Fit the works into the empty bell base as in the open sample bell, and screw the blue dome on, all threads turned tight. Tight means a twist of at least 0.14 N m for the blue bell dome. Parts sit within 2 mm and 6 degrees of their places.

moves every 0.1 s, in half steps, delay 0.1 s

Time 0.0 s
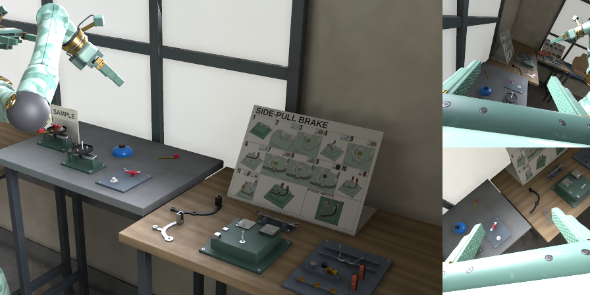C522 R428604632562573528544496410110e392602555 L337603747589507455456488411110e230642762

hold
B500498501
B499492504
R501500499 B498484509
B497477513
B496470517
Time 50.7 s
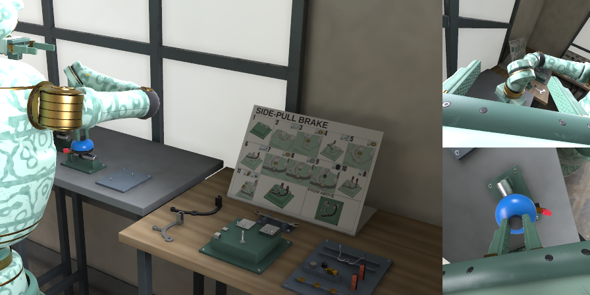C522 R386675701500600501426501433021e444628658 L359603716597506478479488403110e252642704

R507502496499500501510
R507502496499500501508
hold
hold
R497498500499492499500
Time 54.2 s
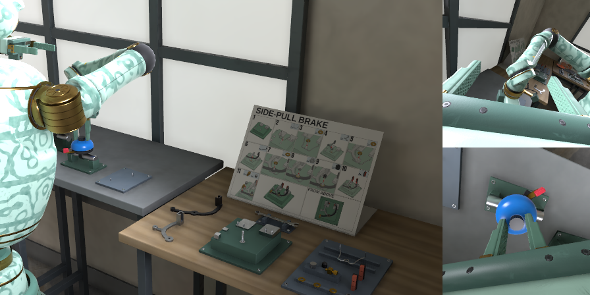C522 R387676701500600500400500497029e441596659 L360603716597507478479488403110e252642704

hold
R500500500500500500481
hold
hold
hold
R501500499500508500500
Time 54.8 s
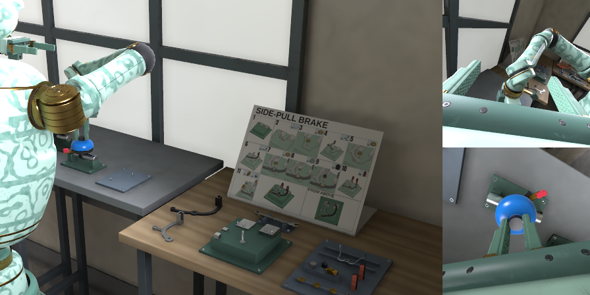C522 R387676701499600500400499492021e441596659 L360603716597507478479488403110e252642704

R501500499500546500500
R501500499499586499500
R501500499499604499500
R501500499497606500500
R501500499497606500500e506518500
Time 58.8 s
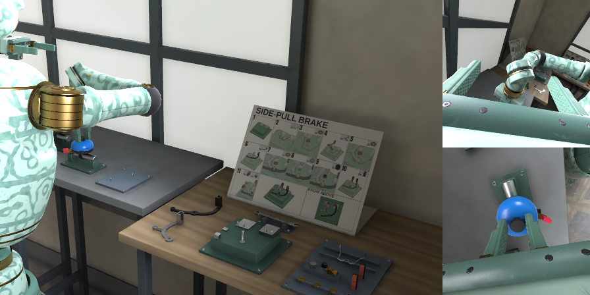C522 R387676701500600500456500410029e446624658 L360603716597507478479488403110e252642704

R499498499500398500500
R500498500501398499500
R500498500501398501500
R499498499501398501500
R499498499501398501500
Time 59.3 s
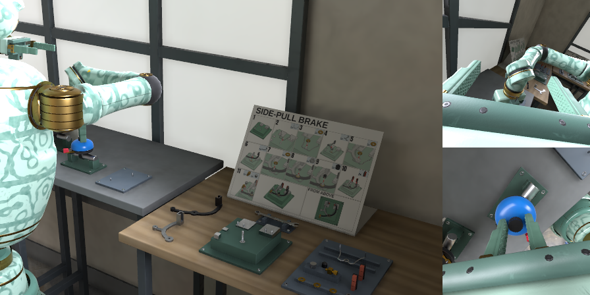C522 R387676701500600500549500413029e446617658 L360603716597507478479488403110e252642704

R499498499503398500500
R500498500503398500500
R500498500500398500500
R500498500500398500500
R499498499503398500500
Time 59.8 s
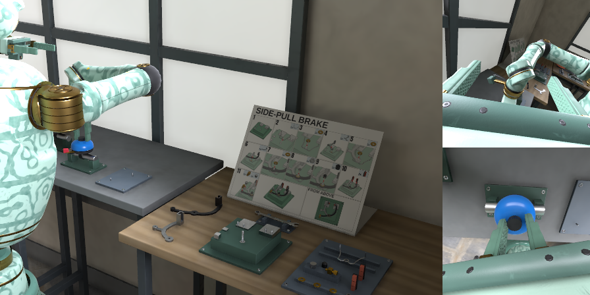C522 R387676701500600500598499481029e445611659 L360603716597507478479488403110e252642704

R499498499503398500500
R500498500501398501500
R500500500500398500500
R500500500501398501500
R499498499501398501500
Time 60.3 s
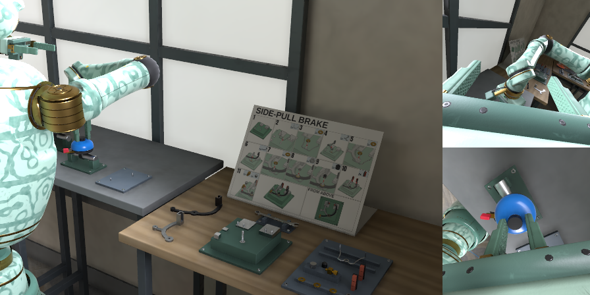C522 R387676701500600500571500571029e444605659 L360603716597507478479488403110e252642704

R500498497503398500500
R500500500501398499500
R500498500500400500500
R500498500501400501500
R499498499501398501500
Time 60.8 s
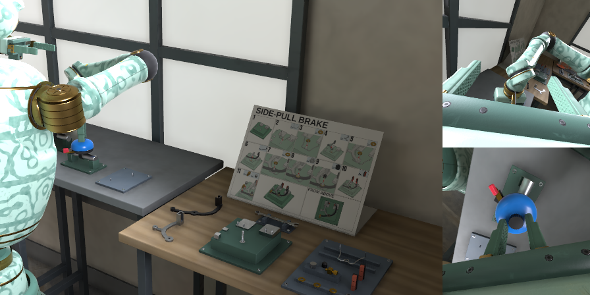C522 R387676701500600500483500599029e443601659 L360603716597507478479488403110e252642704

R499498499501398499500
R499500499503398500500
R499500499501398501500
R501498499501398499500
R500498500501420499500
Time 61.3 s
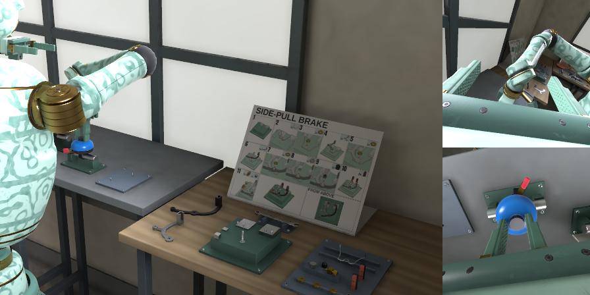C522 R387676701499600500409499542029e442598659 L360603716597507478479488403110e252642704

R499498499500462500500
hold
R501500499500500500500
R500500500500500500481
hold
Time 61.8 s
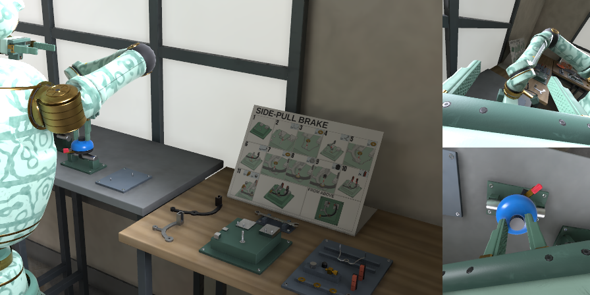C522 R387676701499600500401499516022e441596659 L360603716597507478479488403110e252642704

hold
hold
R501498499500526500500
R501498499499570499500
R503500500499600499500
R503500500497608500500e506516500
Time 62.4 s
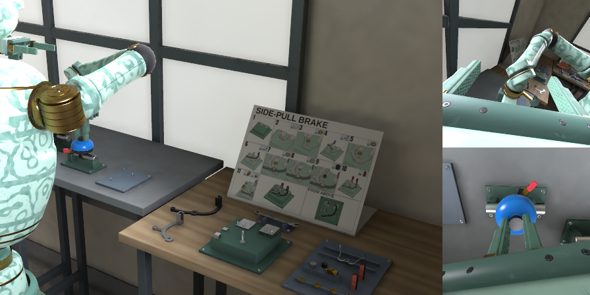C522 R387676701500600500408500539021e442597659 L360603716597507478479488403110e252642704

R503500500497610500500
R504500499499612499500
R504500499499612499500
R504500499499612499500
R504500499497610500500e507522499
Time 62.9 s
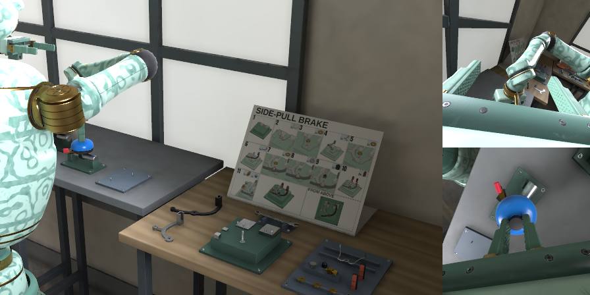C522 R386676701500600500486500599021e443601659 L359603716597507478479488403110e252642704

R504500499497610500500
R504500499497612500500
R504500499497612500500
R504500499497612500500
R504500499497612500500
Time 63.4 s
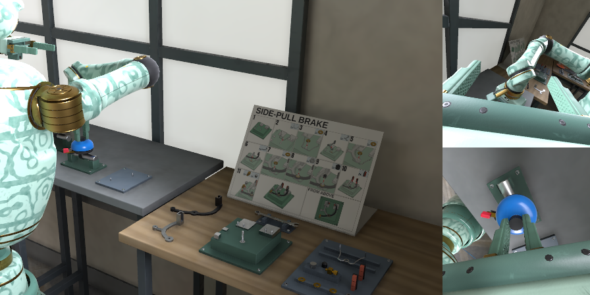C522 R386676701500600501578499562021e444606659 L359603716597507478479488403110e252642704

R506500497497610500500
R506500497497610500500
R506500497497612500500
R506500497497612500500e507532496
R506500497497612500500
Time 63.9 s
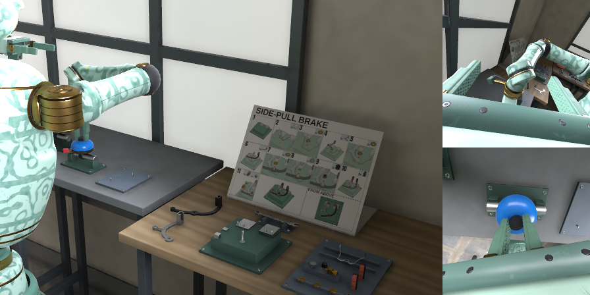C522 R386676701500600500589500455021e446613659 L359603716597506478479488403110e252642704

R506500497497612500500
R506500497499612499500
R506500497499612499500
R506500497496610498500
R506500497496610498500
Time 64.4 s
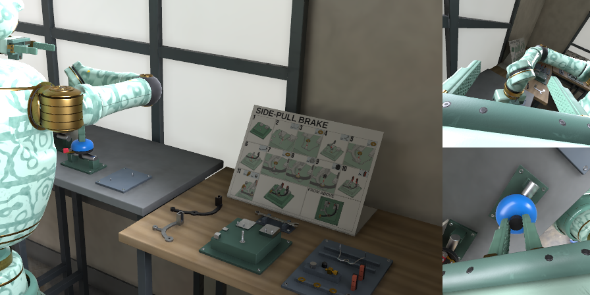C522 R386676701500600501516501401021e446619658 L359603716597507478479488403110e252642704

R506502497497612500500
R506502497497612500500
R506502497497586500500
R506502497497542500500
hold
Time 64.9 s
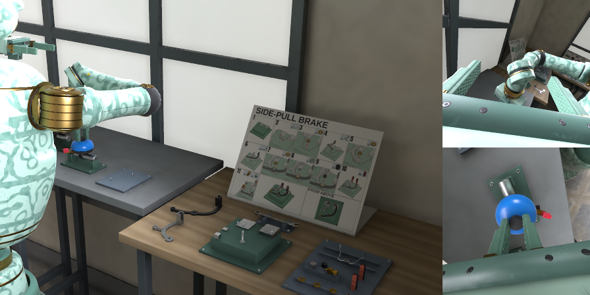C522 R386676701500600501428500430021e445627658 L359603716597506478479488403110e252642704

hold
R506502497497502500510
R506502497497502500508
R503500497500492500500
R499498499500454500500
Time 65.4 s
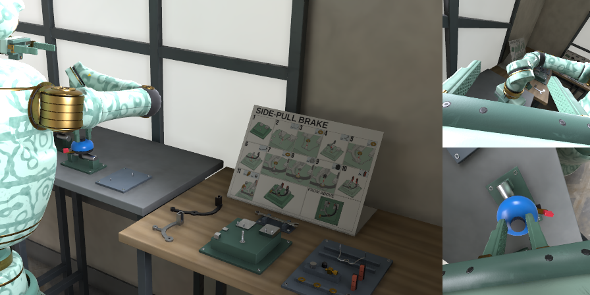C522 R387676701500600500424500434029e445627657 L360603716597507478479488403110e252642704

R499498499500414500500
R500498500501394501500
R500498500501390501500
R499498499503392500500
R499498499503392500500
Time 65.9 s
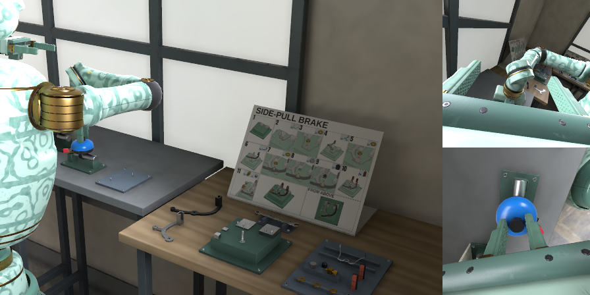C522 R387676701500600499490499400029e446621658 L360603716597507478479488403110e252642704

R500498500500392500500
R500498500500392500500
R499498499503390500500
R499498499503390500500
R500498500501392501500
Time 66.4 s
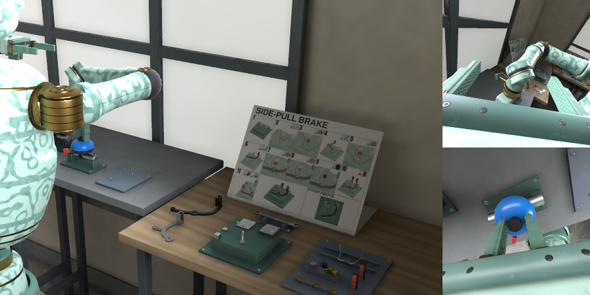C522 R387676701500600500580499440029e446613659 L360603716597507478479488403110e252642704

R500498500501392501500
R499498499501392501500
R499498499503390500500
R499500499503390500500
R500500500500392500500
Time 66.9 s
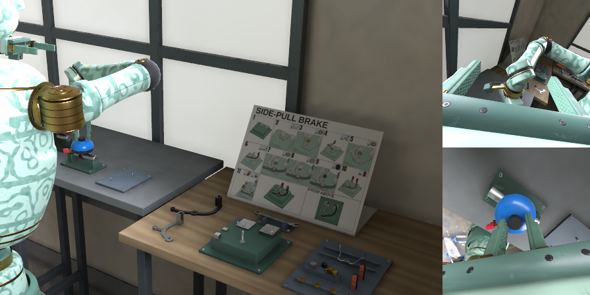C522 R387676701500600500592500538029e445607659 L360603716597507478479488403110e252642704

R500498500500392500500
R500498500503392500500
R499500499503392500500
R499498499501392501500
R500498500500390500500
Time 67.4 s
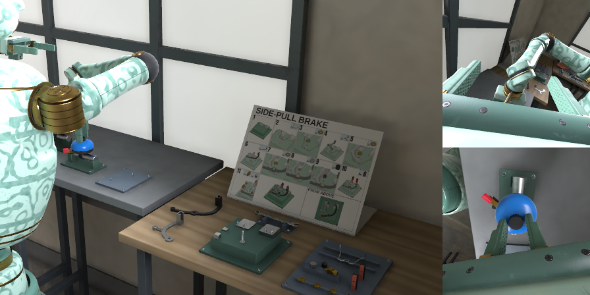C522 R387676701500600501515499599029e444602659 L360603716597507478479488403110e252642704

R500498500501390499500
R499498499503392500500
R499498499501392501500
R500500500500392500500
R500500500501398499500
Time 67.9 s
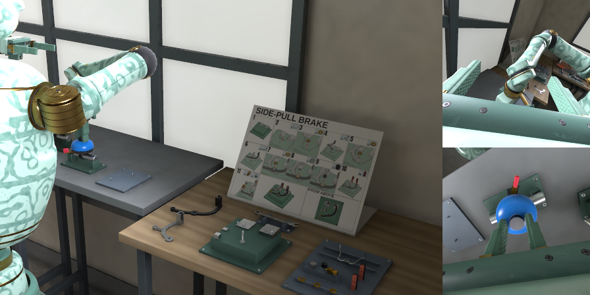C522 R387676701500600500423499564029e442598659 L360603716597507478479488403110e252642704

R499498499500436500500
R500498497500478500500
hold
R500500500500500500481
hold
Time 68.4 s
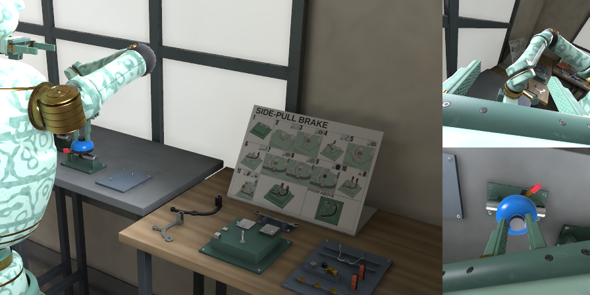C522 R387676700500600500402500520029e442596659 L360603716597507478479488403110e252642704

hold
hold
R501498499500508500500
R501498499500546500500
R501498499499588499500
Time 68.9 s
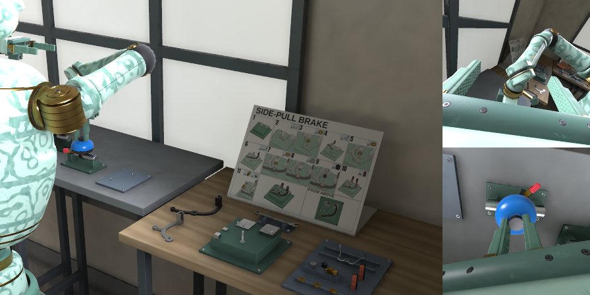C522 R387676701499600500402499521021e442597659 L360603716597507478479488403110e252642704

R501498499499606499500
R501498499497610500500
R501498499497610500500e507518499
R504500499497610500500
R504500499497610500500
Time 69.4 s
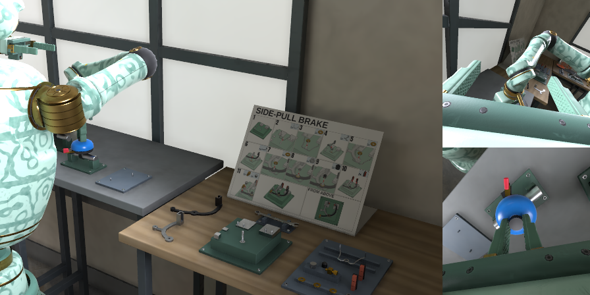C522 R386676701500600500460500591021e443600659 L360603716597507478479488403110e252642704

R504500499499610499500
R504500499499610499500
R504500499497610500500
R504500499497610500500
R504500499497610500500
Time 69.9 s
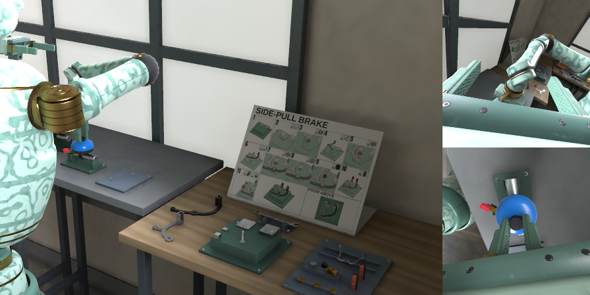C522 R386676701500600501558499581021e444604659 L359603716597507478479488403110e252642704

R504500499497610500500
R504500499497610500500
R504500499497610500500e506528497
R506500497497610500500
R506500497499610501500
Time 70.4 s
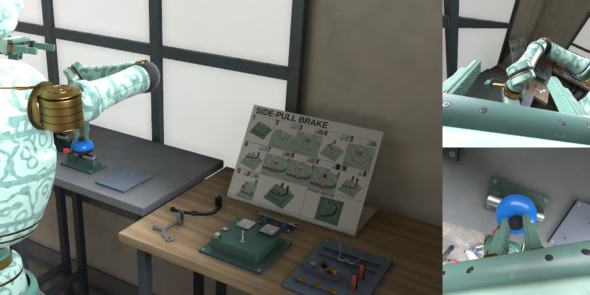C522 R386676701501600500600499491021e445610659 L359603716597507478479488403110e252642704

R506500497499610501500
R506500497497608500500
R506500497497608500500
R506500497497610500500
R506500497496612498500
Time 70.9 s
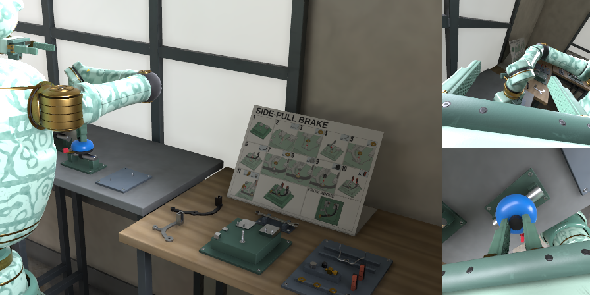C522 R386676701499600500544500410021e446617658 L359603716597507478479488403110e252642704

R504500496497612497500
R502500496499604499500
R499500499500566500500
hold
R500500500
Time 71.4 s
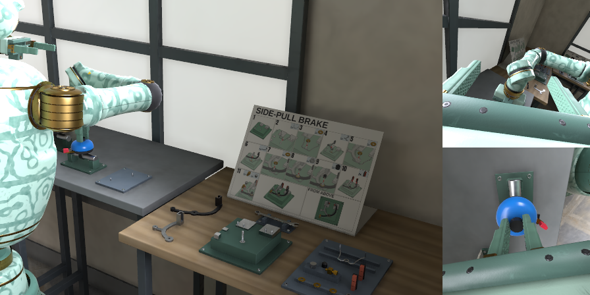C522 R387676700500600500458500409021e446623658 L360603716597507478479488403110e252642704

hold
R500500500499510501500
R500500500499544501500
R499500499497574500500
R499500499499556499500
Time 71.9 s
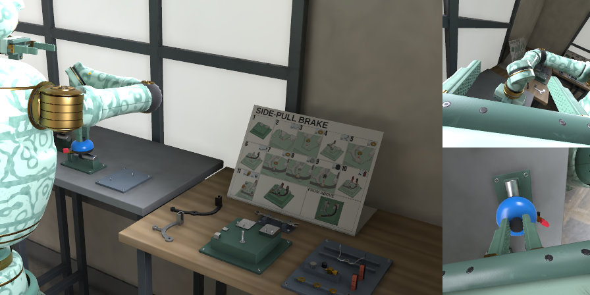C522 R387676700499600500439500421022e445625657 L360603716597507478479488403110e252642704

R500500500500522500500
hold
hold
R500500500500502500519
hold
